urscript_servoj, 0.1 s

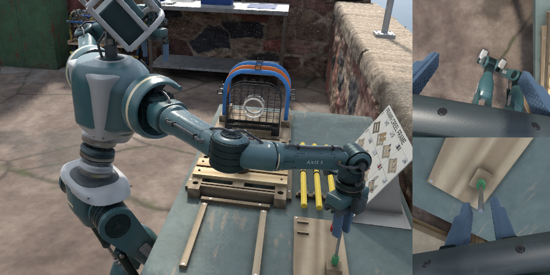R joints 93 94 -98 66 92 -85 -116, 300 -701 149, 0 0 -100, 100 -4 0, 26. L joints 115 69 -87 102 -75 113 -128, 400 363 359, 0 -1 -100, 26 -97 1, 110. Torso joints 400. Base. Camera -523 -1183 826, 56 71 -43, 79 -61 2
servoj([1.6177, 1.6450, -1.7177, 1.1440, 1.6095, -1.4758, -2.0312]) # right
rq_move(195) # right
servoj([2.0069, 1.1983, -1.5253, 1.7746, -1.3016, 1.9732, -2.2410]) # left
rq_move(0) # left
set_torso([0.400])
set_base([0.000, 0.000, 0.0000])

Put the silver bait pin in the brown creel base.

servoj([1.5830, 1.6384, -1.7515, 1.1377, 1.6424, -1.4130, -2.0349]) # right
set_base([0.000, 0.000, 0.0001])
